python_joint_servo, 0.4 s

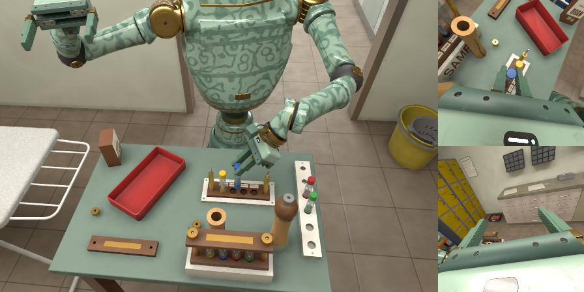R joints 18 74 44 129 -138 87 4, 414 -445 510, 99 -1 -13, -1 -100 -2, 110. L joints 73 9 -65 75 -120 79 -52, 523 -99 150, 5 -65 -75, -100 -7 0, 19. Torso joints 401. Base. Camera 1015 -212 808, -66 9 -75, 16 99 -3
right.servo_j([0.306, 1.291, 0.761, 2.245, -2.405, 1.525, 0.064])
right.gripper.move(0.110)
left.servo_j([1.270, 0.161, -1.143, 1.315, -2.089, 1.380, -0.911])
left.gripper.move(0.019)
torso.move(0.401)
base.move(0.000, 0.000, 0.000)

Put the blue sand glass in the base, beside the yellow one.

right.servo_j([0.306, 1.290, 0.762, 2.244, -2.405, 1.525, 0.063])
left.servo_j([1.221, 0.136, -1.168, 1.282, -2.066, 1.343, -0.992])
left.gripper.move(0.015)
